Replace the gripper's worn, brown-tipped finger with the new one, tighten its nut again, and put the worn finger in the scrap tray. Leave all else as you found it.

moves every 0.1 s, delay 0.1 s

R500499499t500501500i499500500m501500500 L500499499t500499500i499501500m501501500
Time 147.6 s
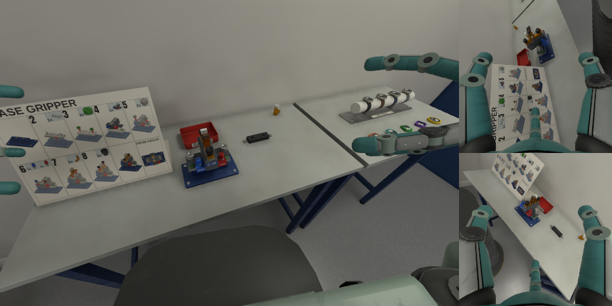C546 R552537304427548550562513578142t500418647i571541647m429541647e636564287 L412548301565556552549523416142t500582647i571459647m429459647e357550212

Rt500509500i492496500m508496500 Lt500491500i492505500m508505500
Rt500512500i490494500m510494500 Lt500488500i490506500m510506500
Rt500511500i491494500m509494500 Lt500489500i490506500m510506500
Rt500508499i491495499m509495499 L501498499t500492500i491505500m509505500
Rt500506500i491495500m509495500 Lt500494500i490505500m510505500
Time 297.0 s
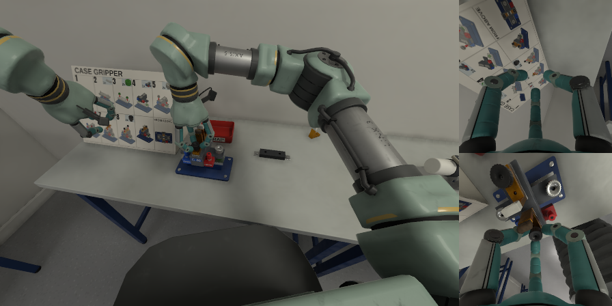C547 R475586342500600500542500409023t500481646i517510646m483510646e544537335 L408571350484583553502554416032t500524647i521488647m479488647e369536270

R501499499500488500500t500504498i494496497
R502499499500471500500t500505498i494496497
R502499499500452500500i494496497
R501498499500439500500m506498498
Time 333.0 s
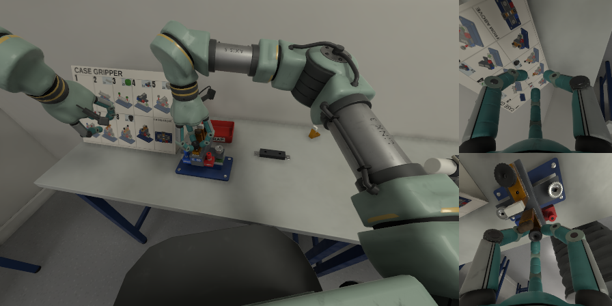C547 R475585342500600500543500410023t500480646i517510646m483510646e545534335 L408571350484583553502554416032t500524647i521488647m479488647e369535270

hold
R501498499500500500500
Rt500502501i498499501m502499501
R501499499500499500500t500501500i498499499m502499499
R501499498500497500500t500504498i493496497m507496497
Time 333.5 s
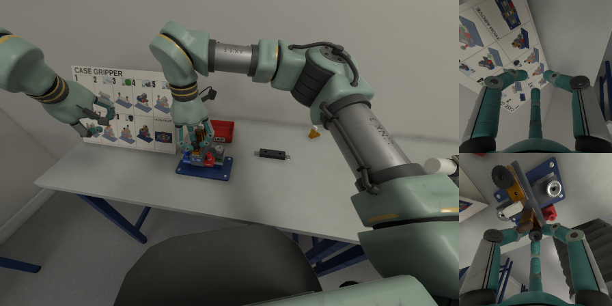C547 R475585343500600500542500409023t500481646i517510646m483510646e544534335 L408571350484583553502554416032t500524647i521488647m479488647e369535270

R501499498500494500500t500504497i493496496
R502499499500488500500t500506498i493496497m507496497
R502499499500471500500e500500500
R502499499500452500500i493496497
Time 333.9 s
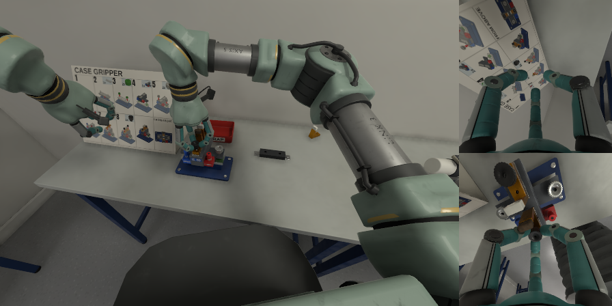C547 R475585342500600500548500412020t500482645i515508645m485509645e544534334 L408571350484583553502554416032t500524647i521488647m479488647e369535270

R501499499500439500500m507496497
R501499499500439500500i492496497m508496497
R501498499500457501500
Ri494493497m510498496
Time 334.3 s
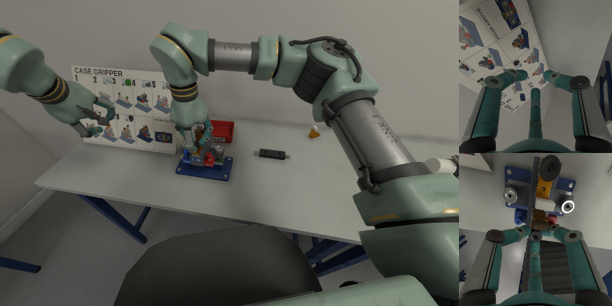C547 R475586342500600500591500459020t500483646i514510646m483507646e545532334 L408571350484583553502554416032t500524647i521488647m479488647e369536270

Ri494490496m510500496
R501499500500499500500
hold
Ri495489495m511501496
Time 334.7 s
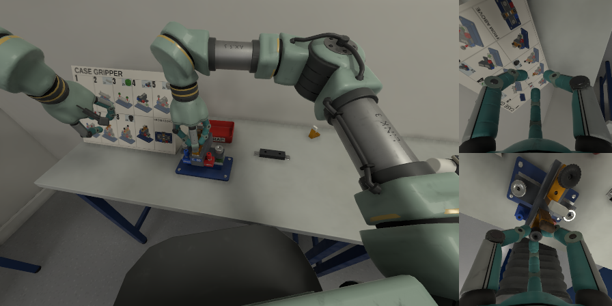C547 R475586342499600500597501477020t500483646i514511646m483506646e545531334 L408571350484583553502554416032t500524647i521488647m479488647e369536270

R502498499500501500500t500504498i495493497m508499497
R502498499500505500500t500501499i498499499m503500499
R502498499500513500500t500499500i500502500m499500500
R502498499500531500500t500498500i501503500m498501500
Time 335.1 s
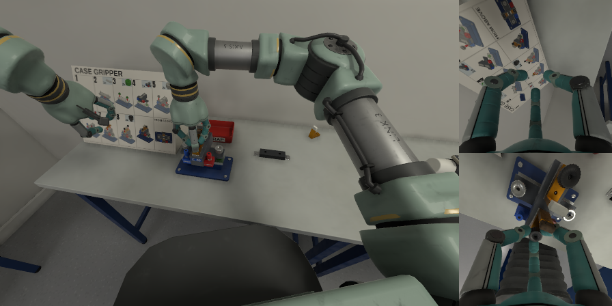C547 R475585342500600500597500475020t500482646i515509646m483506646e545531334 L408571350484583553502554416032t500524647i521488647m479488647e369536270

R502498499500549500500t500498500
R502499499500561500500e497514503
R501499498500561500500
R501499498500543500500
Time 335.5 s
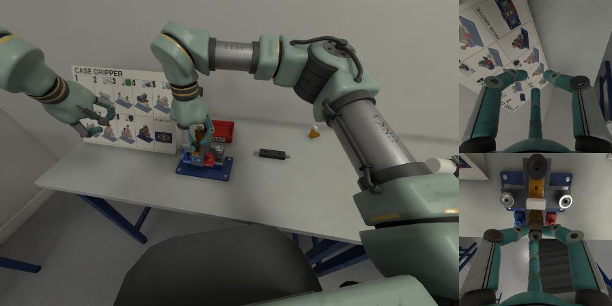C547 R475585343500600500572500431025t500480646i516512646m481507646e545533334 L408571350484583553502554416032t500524647i521488647m479488647e369535270

L501498499
R501499499i502500500m500502500
hold
hold
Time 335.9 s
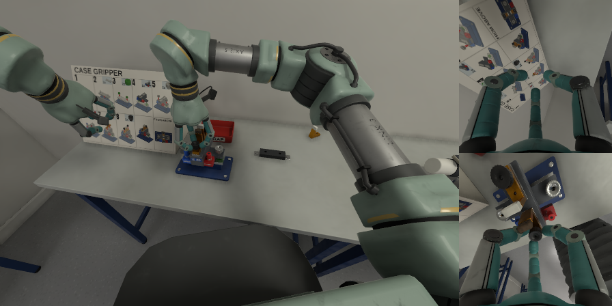C547 R475585342500600500542500409025t500480646i517512646m481508646e545535335 L408571350484583553502554416032t500524647i521488647m479488647e369535270

hold
Rt500502501i498497501m503500501
R501499499500498500500t500501500i498497499m503500499
R501499499500495500500t500505498i494495497m507498497
R501499499500488500500t500501500i499499500m501500500
R501498499500470500500t500503499i496497499m505498499
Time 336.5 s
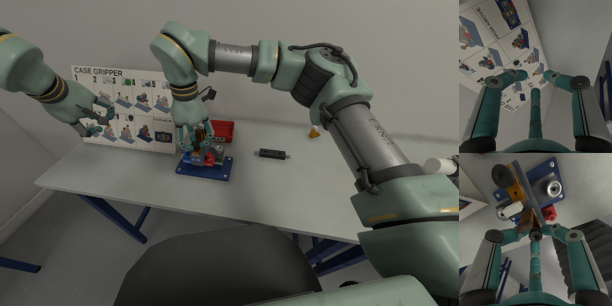C547 R475585342500600500544500410022t500481646i516510646m483509646e544535335 L408571350484583553502554416032t500524647i521488647m479488647e369535270

R501498499500452500500t500504499i494496498m506497498
R501498499500439501500m507497497
R502499499500439501500i494495497m508498497
R502499499500457501500t500504498m508499497
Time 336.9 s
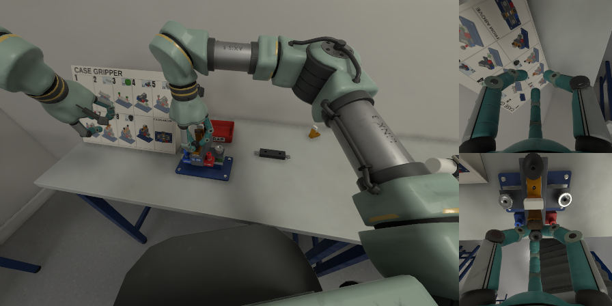C547 R475585342500600500582500442020t500482646i514510646m483507646e545532334 L408571350484583553502554416032t500524647i521488647m479488647e369535270

R502499499500478500500t500505498i496492497
Ri496490496m509502497
Rt500506498i495489496m510501497
Rt500507497
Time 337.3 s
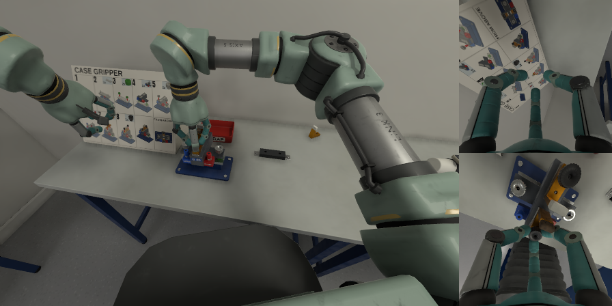C547 R475585342500600499597500477020t500482646i513512646m484507646e545530334 L408571350484583553502554416032t500524647i521488647m479488647e369535270

R501498499501501500500t500505498i496494497m506499498
R501498499501505500500t500502499i499497499m502499499
R501498499500513500500t500499500i501501500m499500500
R501498499500531501500t500498500i502501500m498501500e498510503
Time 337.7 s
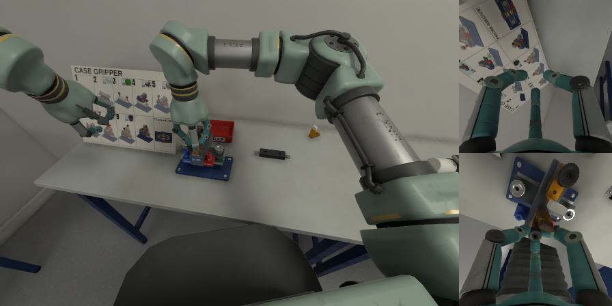C547 R475585342500600500597500474020t500481646i513512646m484508646e545530333 L408571350484583553502554416032t500524647i521488647m479488647e369535270

R501499500500549501500t500498500
R501499499500561500500
R501499499500561500500
R501499498500543500500
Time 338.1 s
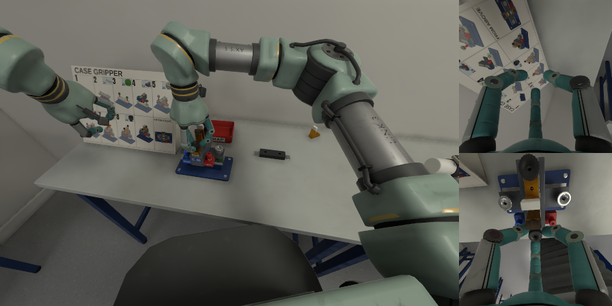C547 R475585342499600500565500424025t500479646i515513646m482510646e545533334 L408571350484583553502554416032t500524647i521488647m479488647e368535270

Rm500499499
R502499499500506500500
hold
hold
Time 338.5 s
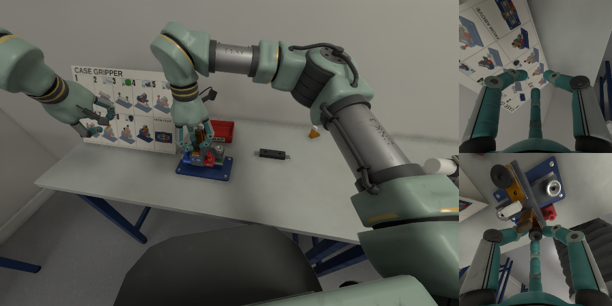C547 R475585342499600500541500409024t500479646i515513646m482509645e545535335 L408571350484583553502554416032t500524647i521488647m479488647e369535270

R501499499500499500500t500503500i500496501m501501501
R501499499500497500500m502500501
R501499499500494500500
R501499499500488500500t500501499i498497498m502499499
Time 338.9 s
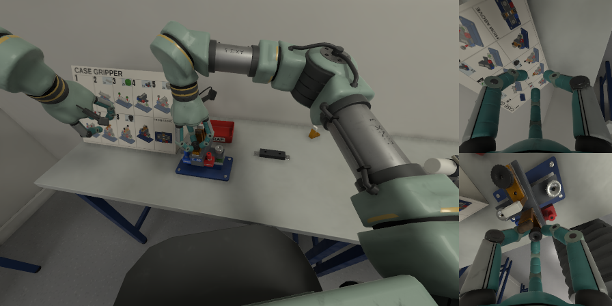C547 R475585342500600500543500410022t500481646i516510647m483510646e545535335 L408571350484583553502554416032t500524647i521488647m479488647e369535270

R501498499500471500500t500504498i494495496m506497497
R501498499500452500500t500506497i491494495m508496496
R501497499500439500500e499492498
R501497499500438500500i493494496
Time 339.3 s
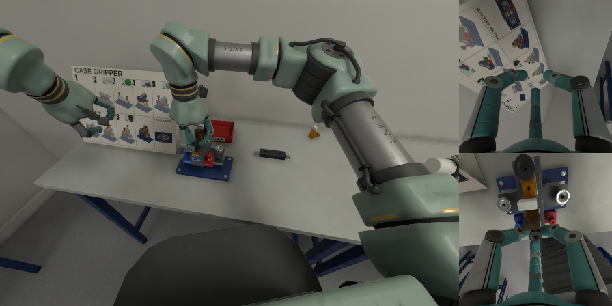C547 R475585342500600500575500434020t500482646i514510646m483508646e545533334 L408571350484583553502554416032t500524647i521488647m479488647e368535270

R501497499500457501500m508499497
R501497498500478501500i496491497
Rm509502497
Ri497488497m509502497
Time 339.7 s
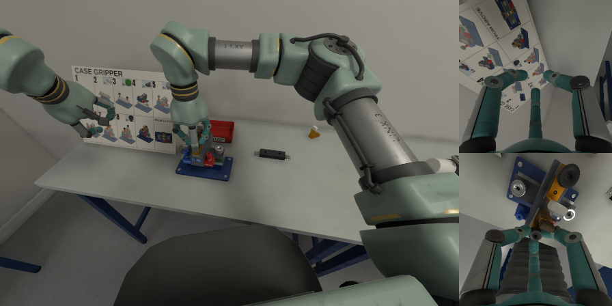C547 R475585342500600499597500477020t500482646i512512646m484507645e545531334 L408571350484583553502554416032t500524647i521488647m479488647e369536270

hold
hold
Ri497488496m506498498
hold
R501498499i494493495
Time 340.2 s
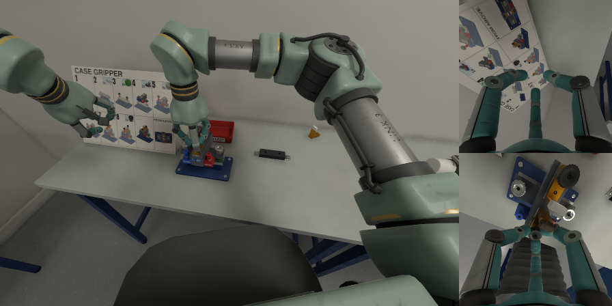C547 R475585342499600500597500477019t500482646i515508646m485509645e545531334 L408571350484583553502554416032t500524647i521488647m479488647e368536270

hold
Ri493495496m506497497
R501498499500501500500t500505498i495496497m504497497
R501498499500505500500t500501499i498499499m502499499
R501499499500513500500t500499500i501500500m500501500
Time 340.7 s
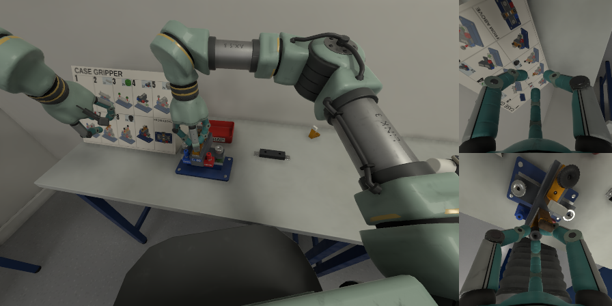C547 R475585342499600499597500477019t500482646i515507646m485509646e545531334 L408571350484583553502554416032t500524647i521488647m479488647e368536270

R501499499501530500500t500498500i502501500m499501500
R501499499501548500500
R501500499500561500500
R502500499500561500500
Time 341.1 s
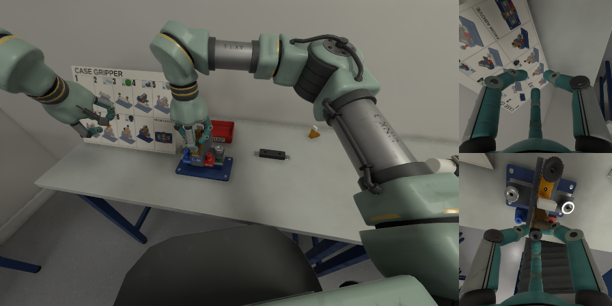C547 R475585342500600500589500455023t500480646i517508646m484511646e545532334 L408571350484583553502554416032t500524647i521488647m479488647e368536270

R502500499500543500500
R502499499500521500500
R501499499500506500500
hold
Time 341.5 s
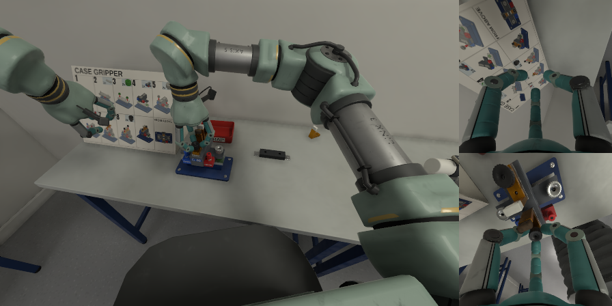C547 R475585342500600500544500410024t500480646i518508646m483511646e545534335 L408571350484583553502554416032t500524647i521488647m479488647e369536270

hold
R501499499500499500500t500502501i497500501m501498501
R501499499500497500500t500501500i497500500m501498500
R501499498500494500500t500504499i493498498m505496498
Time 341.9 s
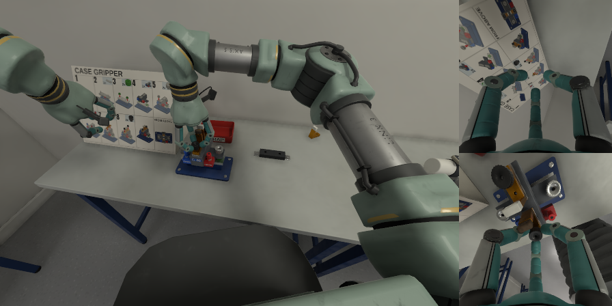C547 R475585342500600500542500409023t500481646i517509646m483510646e545534335 L408571350484583553502554416032t500524647i521488647m479488647e369536270

R501499499500488500500t500505497i492496495m507495496
R501499499500471500500m507496496e498501500
R501498499500452500500t500506498i491495496m509496497
R501497499500439501500
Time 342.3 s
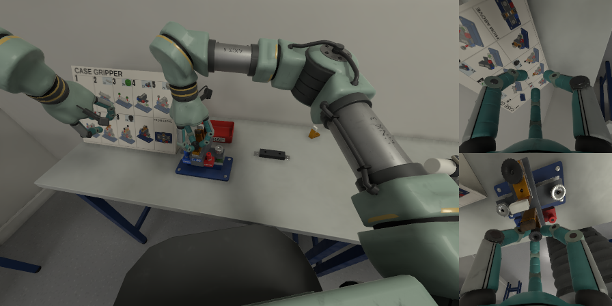C547 R475586342500600500556500417020t500482645i515509645m483508645e544534334 L408571350484583553502554416032t500524647i521488647m479488647e368536270

R502496499500439501500i493493497m510499497
R502496499500457501500i494491496
R502497499500478500500i496489496m511501496
hold
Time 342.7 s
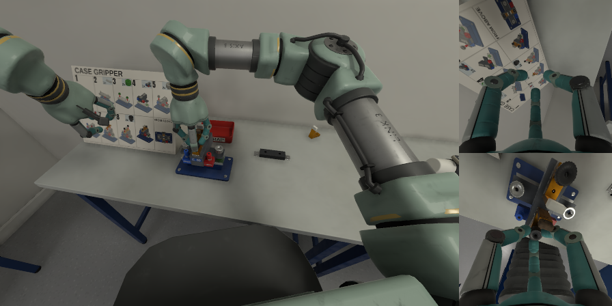C547 R475585342500600500597500475019t500482646i513512646m484506646e545531334 L408571350484583553502554416032t500524647i521488647m479488647e369536270

Ri497487496m509501497
hold
hold
hold
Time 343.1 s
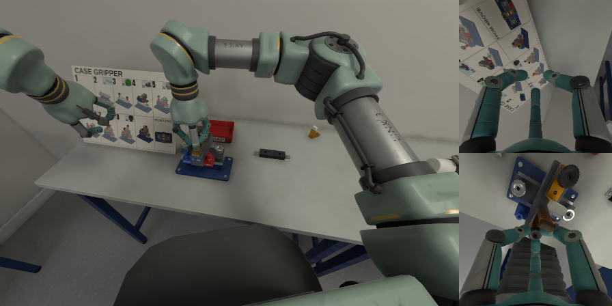C547 R475585342500600500597500477019t500482646i515507646m485509646e545530334 L408571350484583553502554416032t500524647i521488647m479488647e368536270

hold
R501499499500505500500t500503498i497497498m504499498
R501500499500513500500t500501500i500501500m500499500
R501500499500531500500t500498500i501501500m499501500
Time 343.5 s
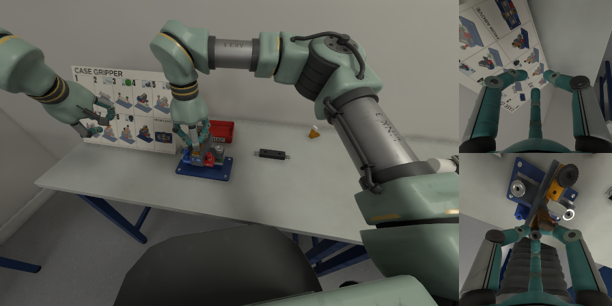C547 R475585342500600500597500474020t500482646i516507646m485509646e545530334 L408571350484583553502554416032t500524647i521488647m479488647e368536270

R501500499500549500500t500497500i502501500m498501500
R501500499500561500500
R501500499500561500500t500499500i501501500e497514503
R501499498501543500500
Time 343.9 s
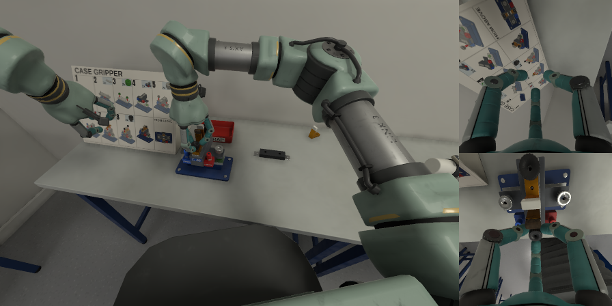C547 R475585342500600500565500424025t500479646i518508646m483511646e545533334 L408571350484583553502554416032t500524647i521488647m479488647e368536270

R501499498
hold
R502499499500501500500i500501500
hold
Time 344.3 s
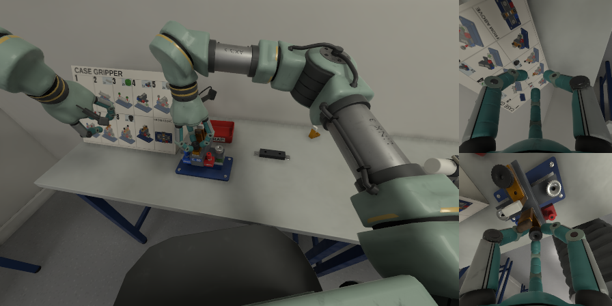C547 R475585342500600501542501409025t500479646i518508646m483510646e545535335 L408571350484583553502554416032t500524647i521488647m479488647e369535270

hold
hold
hold
R501499499500499500500t500501500i499501500
R501499499500497500500t500504499i494498498m505497498
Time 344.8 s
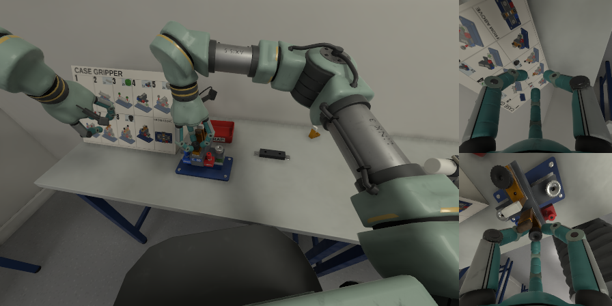C547 R475585342500600500542500409025t500479646i518509646m483510646e545535335 L408571350484583553502554416032t500524647i521488647m479488647e369535270

R501499498500494500500t500501500i499501500m500499500
R501499498500488500500t500503499i496498499m504497499
R501498499500471500500t500505498i494496497m507496497
R501497499500452500500t500504499i495497498m506498498
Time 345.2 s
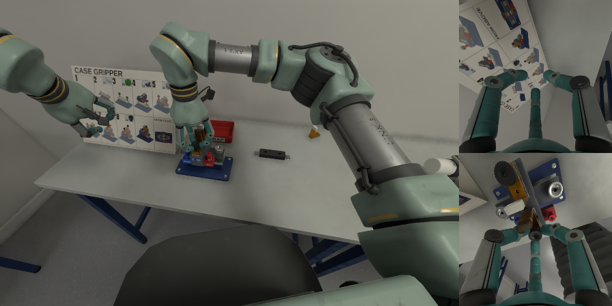C547 R475585342500600500551500414022t500481646i516509646m484509646e545535335 L408571350484583553502554416032t500524647i521488647m479488647e369535270

R501497499500439500500i495497498m506498498
R501497499500439501500i495495498m506499498
R501497499500457501500t500504498i495494497m507499497
R502497499500478501500i497493497m506500498
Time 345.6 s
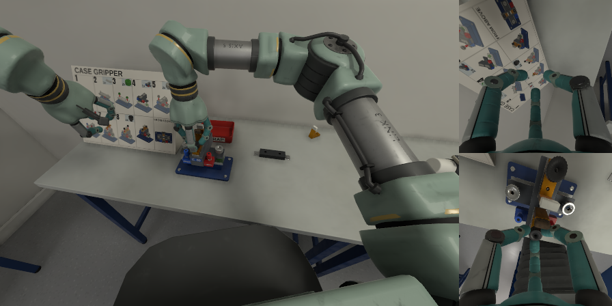C547 R475585342500600500591500459020t500482646i514511646m484507646e545531334 L408571350484583553502554416032t500524647i521488647m479488647e369535270

Ri497491497
R501498500500499500500t500505498i496490497m506499498
Rt500506497i495491496m507498497
Rt500504498i496495498m505499498
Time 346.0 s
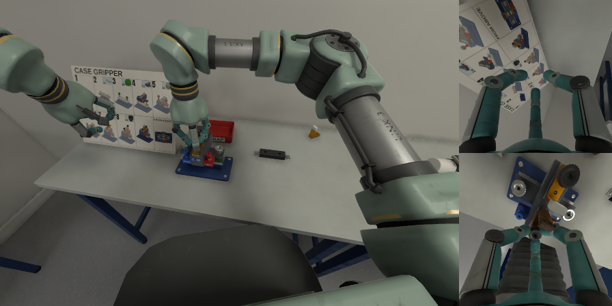C547 R475585342500600500597500477020t500482646i515508646m485509646e545530333 L408571350484583553502554416032t500524647i521488647m479488647e368535270

R501498499t500505498i495495497m506499498
Ri494495497m507498497
Rt500506498i493494496m508497497
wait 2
R501499499500505500500t500503498i496497498m504499498
R501499499500513500500t500500499i499500500m500500499
R501500499500531500500t500498500i501501500m499501500e499509502
